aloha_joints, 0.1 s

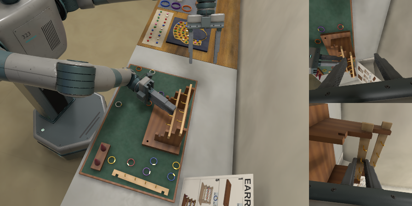R joints 105 -6 -133 100 23 -103 -133, 751 13 138, 98 -22 1, -1 0 100, 23. L joints 97 36 -67 73 96 -84 146, 782 194 281, 34 -46 -82, 92 34 20, 82. Torso joints 574. Base. Camera 826 -407 828, -19 50 -84, 89 45 7
[1.686, 0.629, -1.166, 1.279, 1.673, -1.459, 2.549, 0.64, 1.830, -0.099, -2.326, 1.749, 0.409, -1.796, -2.317, 0.18, 0.574, 0.000, 0.000, 0.000]

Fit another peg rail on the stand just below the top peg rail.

[1.685, 0.629, -1.166, 1.278, 1.673, -1.458, 2.548, 0.64, 1.829, -0.099, -2.328, 1.748, 0.410, -1.795, -2.319, 0.00, 0.574, 0.000, 0.000, 0.000]
